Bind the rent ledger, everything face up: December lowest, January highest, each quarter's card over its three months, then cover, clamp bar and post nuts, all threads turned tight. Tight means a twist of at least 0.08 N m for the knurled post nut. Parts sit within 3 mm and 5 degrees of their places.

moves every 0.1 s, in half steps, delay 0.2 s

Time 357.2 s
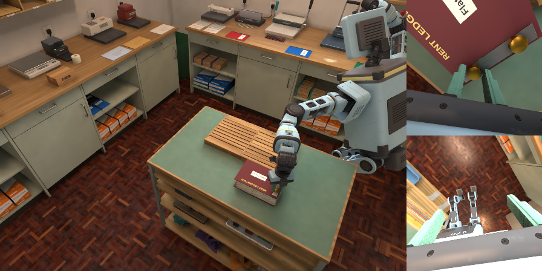C543 R750683674500600499585500552110e818664681 L593768442500600499597500523030e618711516

Re500502500 L500500500498390501500e500494500
L500500500498392501500
L500500500501392502500
L499500498500392500500
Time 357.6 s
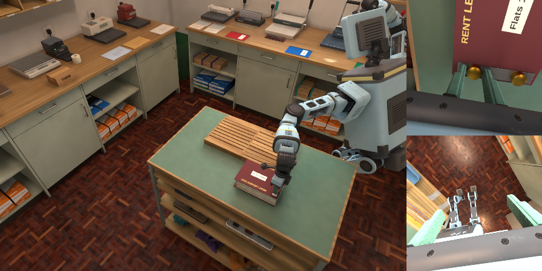C543 R750683674500600499585500552110e818664681 L593768443501600499550501587030e618710515

L500500500500392500500
L500500500498392501500
L500500500499392503500
L498500501501392502500
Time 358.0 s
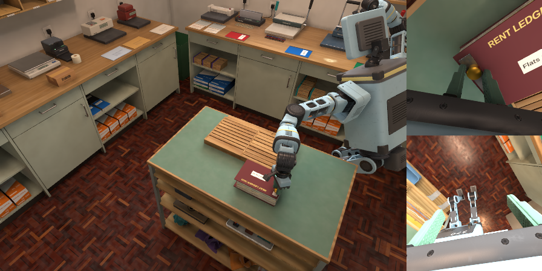C543 R750683674500600499585500552110e818664681 L593768442501600500471501596030e618711515

L500500500501392502500
L500500500500392500500
L500500500500392500500
L500500500498392501500
